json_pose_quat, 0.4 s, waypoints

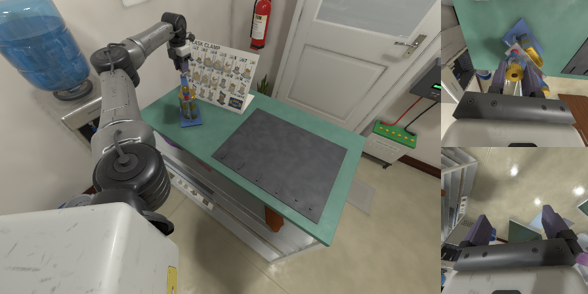R 479 -336 299, 0 0 -100, 0 -100 0, 94. L 87 881 245, 0 0 -100, 68 -73 0, 31. Base. Head 83 53. Camera 169 74 676, 7 60 -80, 99 -12 0
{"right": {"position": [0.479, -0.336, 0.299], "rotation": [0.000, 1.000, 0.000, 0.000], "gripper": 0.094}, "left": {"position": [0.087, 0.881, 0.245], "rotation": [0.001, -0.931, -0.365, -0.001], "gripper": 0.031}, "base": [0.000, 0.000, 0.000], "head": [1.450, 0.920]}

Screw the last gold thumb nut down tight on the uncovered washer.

{"right": {"position": [0.479, -0.335, 0.299]}, "left": {"position": [0.087, 0.881, 0.230], "gripper": 0.000}, "base": [0.000, 0.000, -0.001], "head": [1.448, 0.920]}
